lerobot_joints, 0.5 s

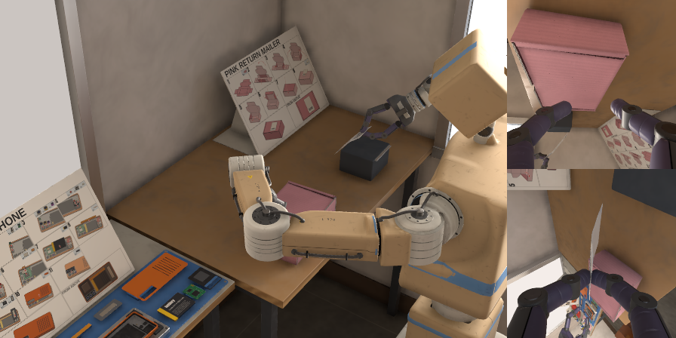R joints 92 85 -97 128 -31 -6 -68, 437 -297 993, 64 50 -59, -66 -3 -75, 0, tips 0 -7 145, 0 4 145. L joints 89 36 -85 87 -56 12 -19, 498 113 955, 19 -61 -77, 96 29 0, 42, tips 0 29 146, 0 -29 147. Torso joints 482. Base. Camera -371 1386 2135, 48 -67 -57, -81 -58 0
{"right_j1.pos": 92.4, "right_j2.pos": 84.9, "right_j3.pos": -96.9, "right_j4.pos": 127.7, "right_j5.pos": -30.9, "right_j6.pos": -5.9, "right_j7.pos": -67.8, "right_grip.pos": 0, "right_thumb_x.pos": 0.0, "right_thumb_y.pos": -7.3, "right_thumb_z.pos": 144.8, "right_index_x.pos": 0.0, "right_index_y.pos": 4.4, "right_index_z.pos": 145.5, "left_j1.pos": 88.6, "left_j2.pos": 36.0, "left_j3.pos": -85.1, "left_j4.pos": 86.8, "left_j5.pos": -55.5, "left_j6.pos": 11.9, "left_j7.pos": -19.0, "left_grip.pos": 33, "left_thumb_x.pos": 0.0, "left_thumb_y.pos": 29.0, "left_thumb_z.pos": 146.4, "left_index_x.pos": 0.0, "left_index_y.pos": -29.2, "left_index_z.pos": 147.0, "t1.pos": 481.5, "forward.pos": 0.0, "left.pos": 0.0, "turn_left.pos": 0.0}

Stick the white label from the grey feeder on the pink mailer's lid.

{"right_j1.pos": 90.5, "right_j2.pos": 58.0, "right_j3.pos": -94.3, "right_j4.pos": 131.9, "right_j5.pos": -35.4, "right_j6.pos": -30.3, "right_j7.pos": -49.8, "right_grip.pos": 0, "right_thumb_x.pos": 0.0, "right_thumb_y.pos": 3.5, "right_thumb_z.pos": 139.5, "right_index_x.pos": 0.0, "right_index_y.pos": -12.1, "right_index_z.pos": 136.7, "left_j1.pos": 88.6, "left_j2.pos": 36.0, "left_j3.pos": -85.0, "left_j4.pos": 87.0, "left_j5.pos": -55.5, "left_j6.pos": 11.8, "left_j7.pos": -18.9, "left_grip.pos": 33, "left_thumb_x.pos": 0.0, "left_thumb_y.pos": 29.1, "left_thumb_z.pos": 146.4, "left_index_x.pos": 0.0, "left_index_y.pos": -29.3, "left_index_z.pos": 146.9, "t1.pos": 481.5, "forward.pos": 0.0, "left.pos": 0.1, "turn_left.pos": 0.0}
